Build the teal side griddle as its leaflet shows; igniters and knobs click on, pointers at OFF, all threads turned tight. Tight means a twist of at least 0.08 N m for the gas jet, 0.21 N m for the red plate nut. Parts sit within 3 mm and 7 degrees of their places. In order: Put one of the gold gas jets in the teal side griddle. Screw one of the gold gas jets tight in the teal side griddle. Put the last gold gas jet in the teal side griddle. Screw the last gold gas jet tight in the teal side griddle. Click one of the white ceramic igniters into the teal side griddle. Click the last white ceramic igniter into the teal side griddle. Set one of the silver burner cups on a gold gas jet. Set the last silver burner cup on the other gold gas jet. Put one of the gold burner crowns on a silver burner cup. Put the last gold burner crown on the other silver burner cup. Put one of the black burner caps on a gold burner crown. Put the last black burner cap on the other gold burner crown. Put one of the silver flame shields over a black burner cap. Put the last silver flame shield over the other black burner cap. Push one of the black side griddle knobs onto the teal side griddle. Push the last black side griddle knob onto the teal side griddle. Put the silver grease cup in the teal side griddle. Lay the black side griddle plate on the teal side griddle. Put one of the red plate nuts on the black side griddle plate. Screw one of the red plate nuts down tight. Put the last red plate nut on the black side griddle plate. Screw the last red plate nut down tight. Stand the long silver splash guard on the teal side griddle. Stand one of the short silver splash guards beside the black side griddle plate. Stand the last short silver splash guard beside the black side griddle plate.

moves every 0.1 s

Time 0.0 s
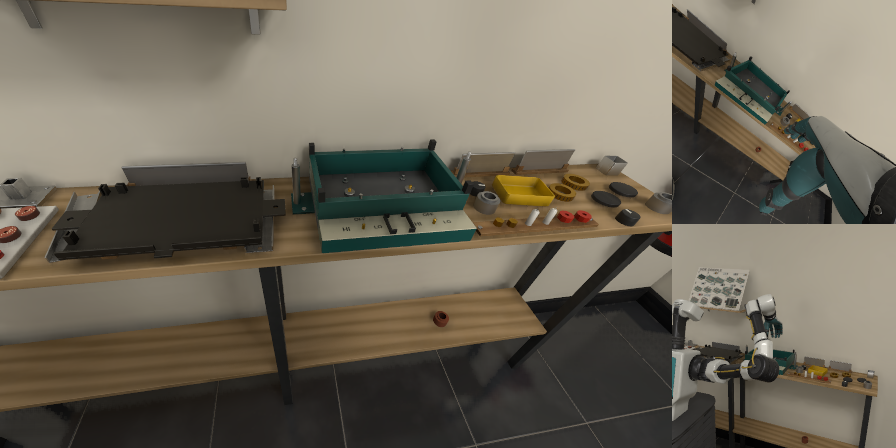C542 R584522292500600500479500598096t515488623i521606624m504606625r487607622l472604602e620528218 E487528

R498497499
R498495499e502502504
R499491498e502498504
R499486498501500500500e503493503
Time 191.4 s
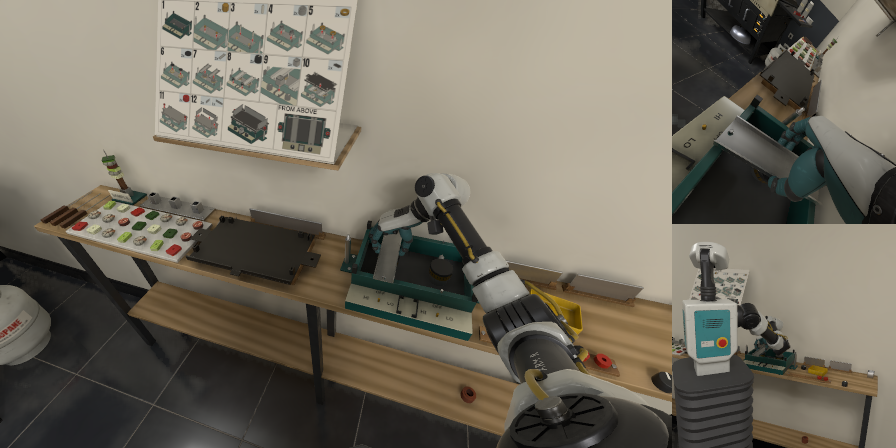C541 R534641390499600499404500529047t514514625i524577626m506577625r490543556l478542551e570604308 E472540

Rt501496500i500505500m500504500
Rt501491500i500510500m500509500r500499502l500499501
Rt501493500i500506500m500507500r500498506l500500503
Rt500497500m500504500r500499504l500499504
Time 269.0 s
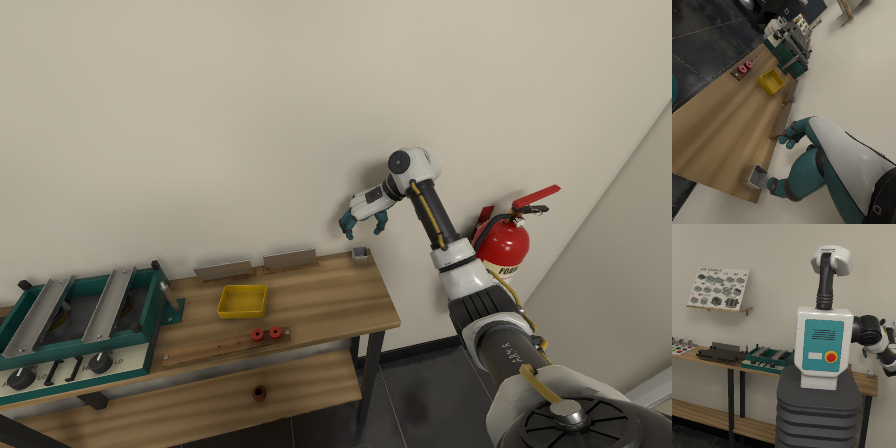C541 R516625390498598520401501488053t514513624i524581625m506581625r490540566l479539560e557605314 E472540

hold
E505500
E525500
E553500
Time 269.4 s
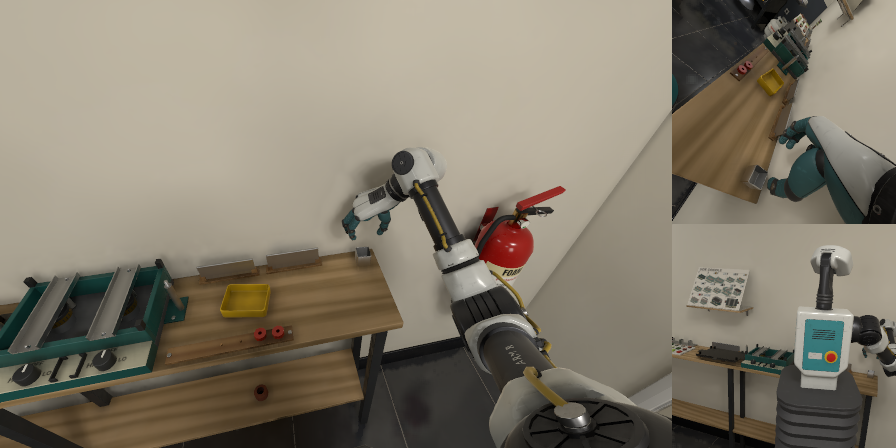C541 R520625389499598520400501490053t514513624i524581625m506581625r490540566l479539560e559605312 E474540

E576500
E581500
E563500
hold
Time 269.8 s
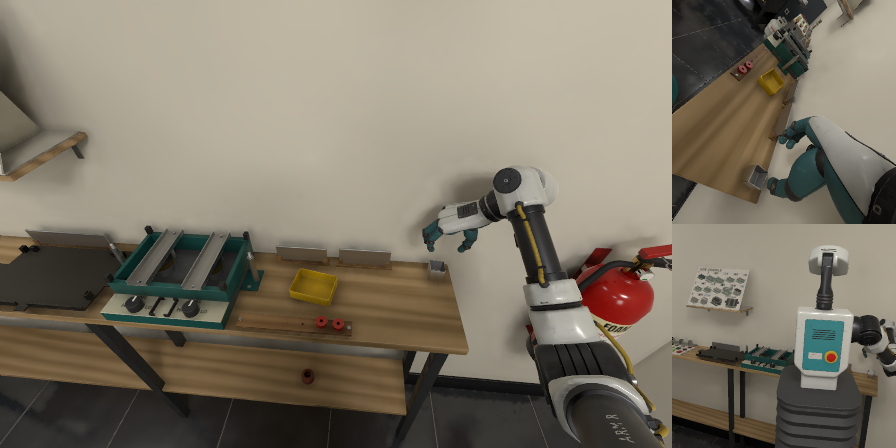C541 R568625374505598520402501522053t514513624i524581625m506581625r490540566l479539560e582605289 E492540

hold
hold
hold
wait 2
R500500500
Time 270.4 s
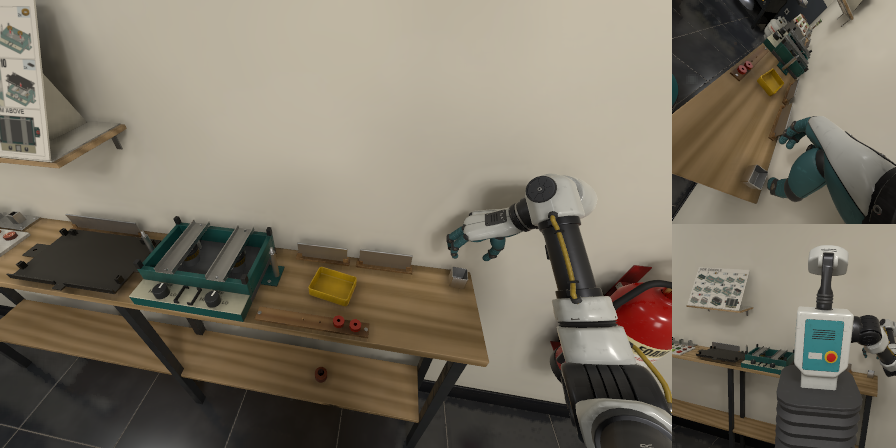C541 R576625370506598519404501527053t514513624i524581625m506581625r490540566l479539560e585605284 E495540

R503508508
R506518517
R507522521
R506520519501500500500
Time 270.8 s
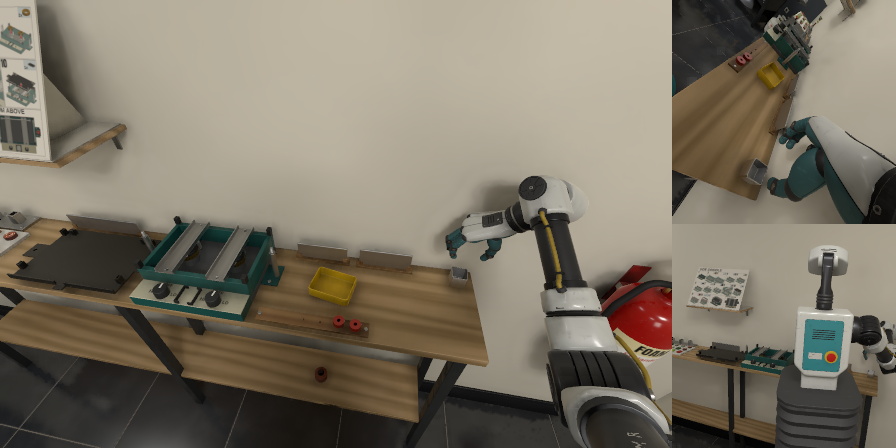C541 R578632376506598519404500527053t514513624i524581625m506581625r490540566l479539560e581604289 E495540

R503511511
R501503504
hold
R499499499
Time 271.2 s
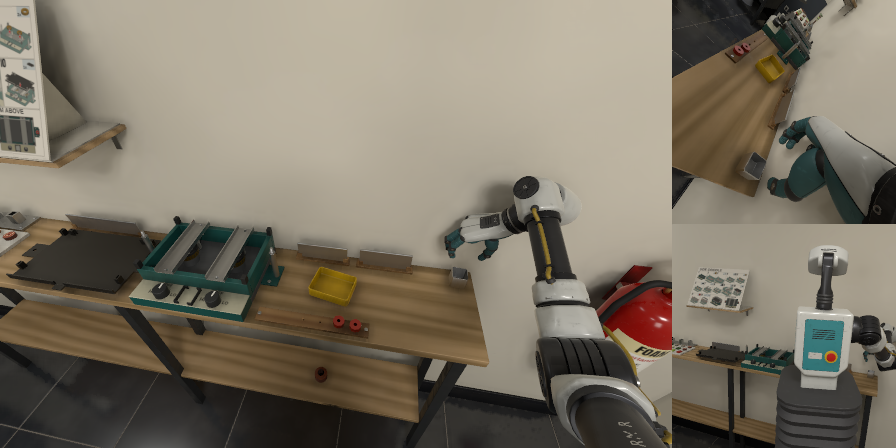C541 R580635379506598520404500527053t514513624i524581625m506581625r490540566l479539560e579603292 E495540

R499499499
hold
hold
R500509499500499500500
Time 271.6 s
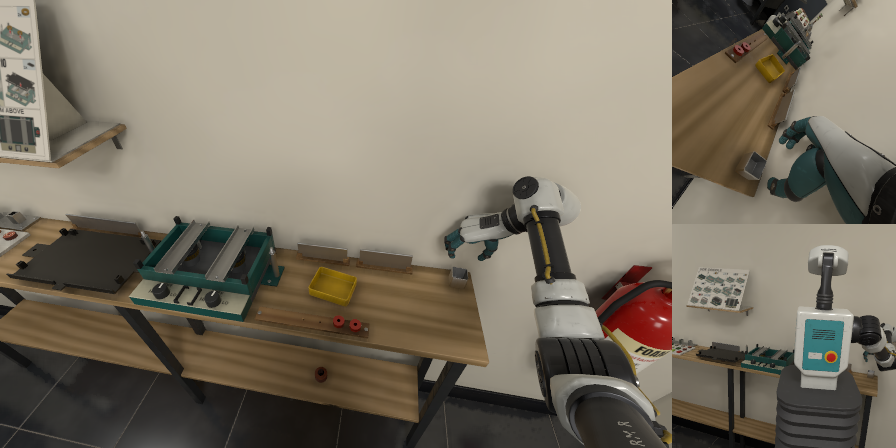C541 R580635379506598520404500527053t514513624i524581625m506581625r490540566l479539560e578603292 E495540

R501520499
R501524499
R501522499
R500519499
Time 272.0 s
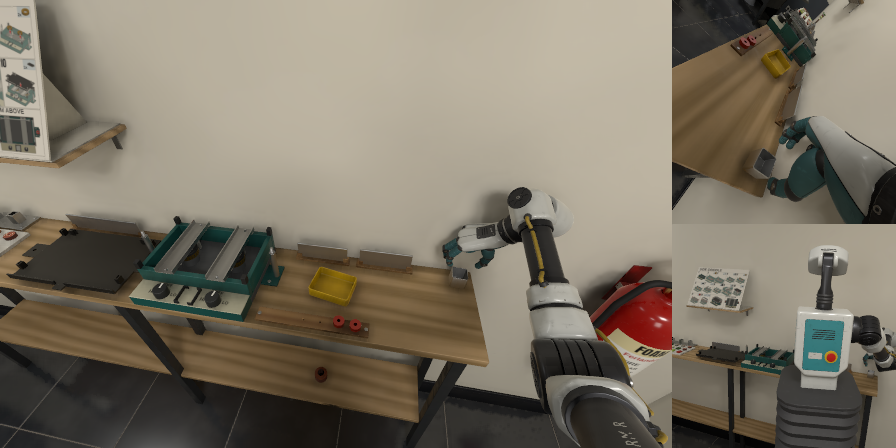C541 R580644379505598520403500526053t514513624i524581625m506581625r490540566l479539560e577604292 E495540

R499518498
R499516498
R499516498t501506500i500494500m500494500
R499516499t501512500i500488500m500488500
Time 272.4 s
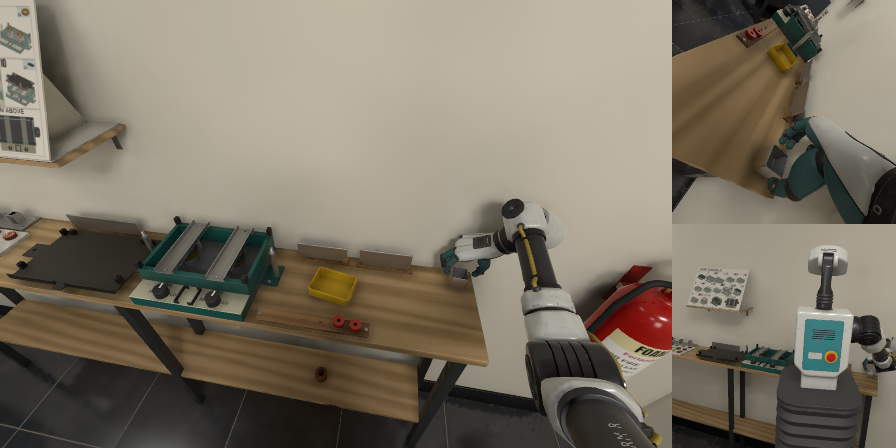C541 R581652379506598520403500526050t515514625i524580625m506580625r490540566l479539560e576605292 E495540

R499514499t500512500i500488500m500488500
R499508499t500507500
Rt500506498i500499499m500499499r500500499l500501499
Rt502515496i499496499m499496498r500500497l500500497
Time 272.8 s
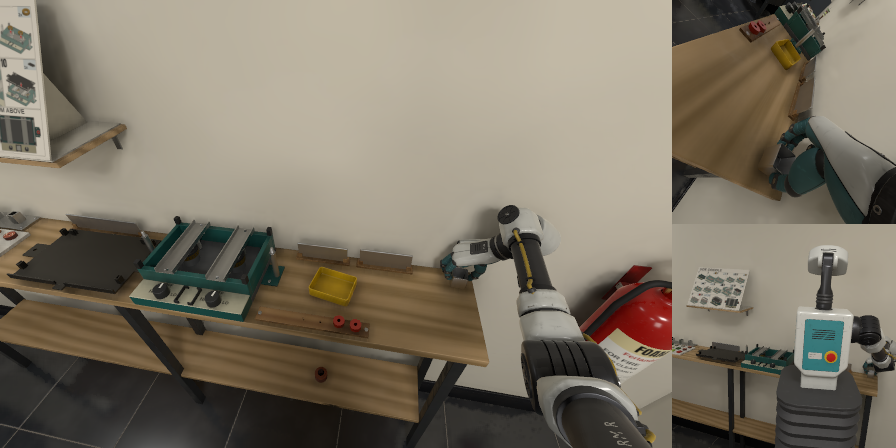C541 R581656379505598520403500526036t515520625i524572625m507572626r490540566l479539560e575605292 E495540

Rt502521494i499493498m499493497l501500497
Rr500500497l501500497
Rt502521495i499489498m500489497r500500497l501501497
hold
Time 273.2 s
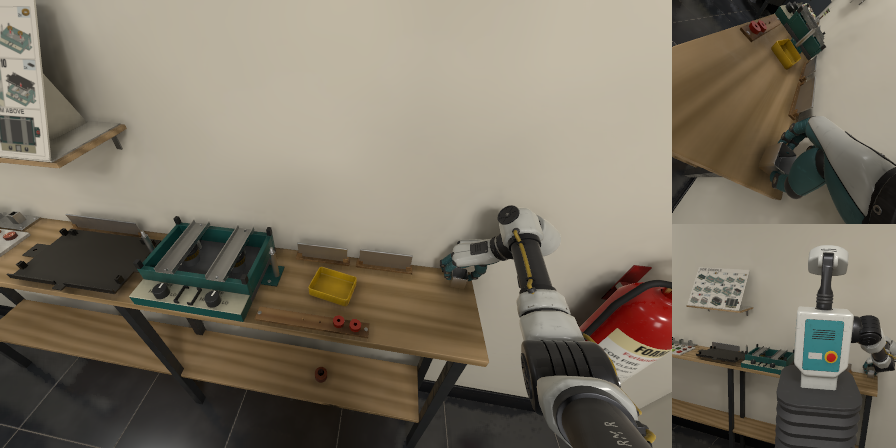C541 R581656379505598520403500526035t515522624i524572625m506572625r491540562l479539556e575605292 E495540

Rr499500497l500500498
Rl500500498
R494495498500499500500r500501497l500500498
R484488498500497500500
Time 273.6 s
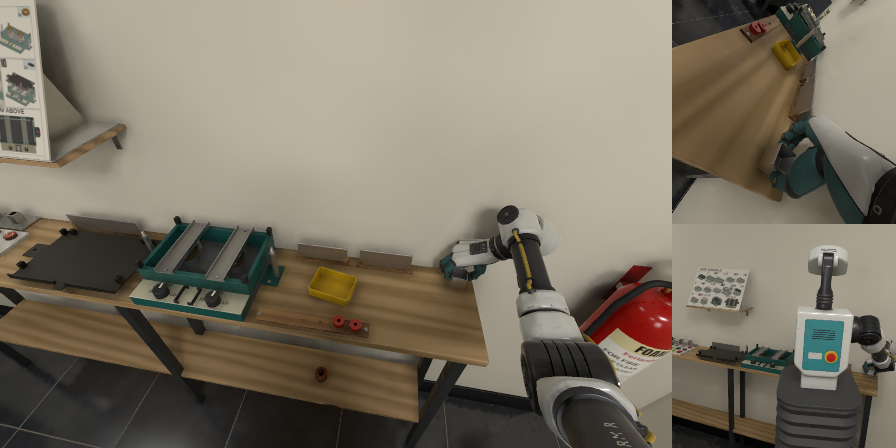C541 R579656379505598520403500525035t515522624i524572625m506572625r490540558l479540553e574605292 E495540

R473478498500495500500l500501499
R464471498500494500500
R459468498500493500500r499501499l500501499
R458467498500492500500
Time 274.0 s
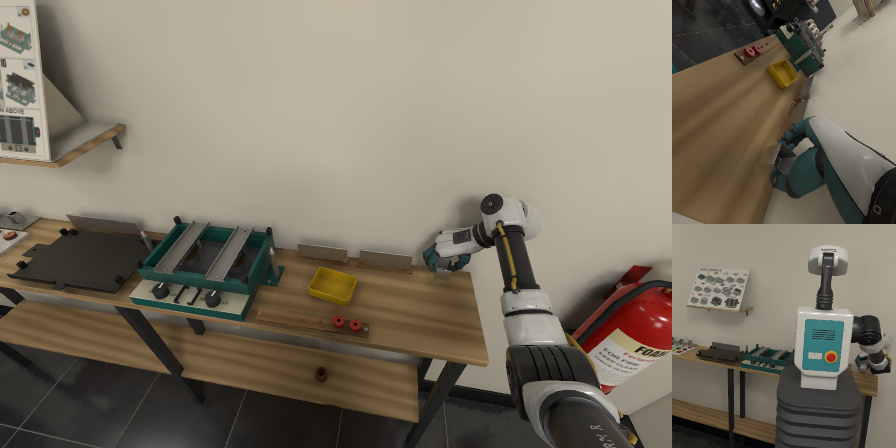C541 R565645379503598521401500517035t515522624i524572625m506572625r490541557l478541552e570608292 E495540

R458466498500492500500
R458466498499493500500r500502499l500501499
R459467498499493500500
R458467498500492500500
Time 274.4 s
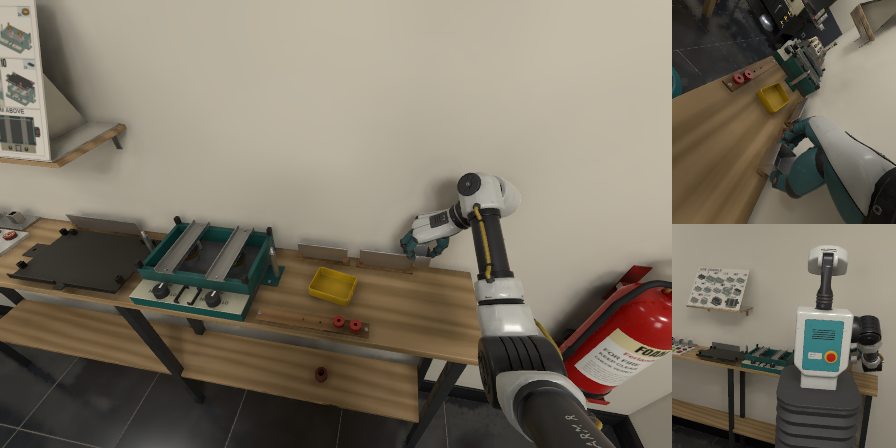C541 R549632378502598520400500506035t515522624i524572625m506572625r490543556l478542551e562608296 E495540

R462471497500493500500
R470476498500495500500
R481484498500497500500
R491491499
